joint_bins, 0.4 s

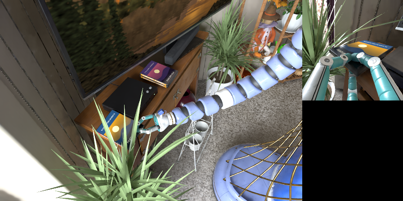R joints -58 4 8 17 31 3 96, 639 380 36, 63 77 -1, 72 -59 -37, 8, tips 0 -10 145, 6 1 145, -18 10 146. Torso joints 565. Camera 249 773 811, 41 -54 -73, -84 -54 -7

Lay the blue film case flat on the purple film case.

152 126 121 136 112 118 106 16 128 130 126 125 126 125 131 126 126 128
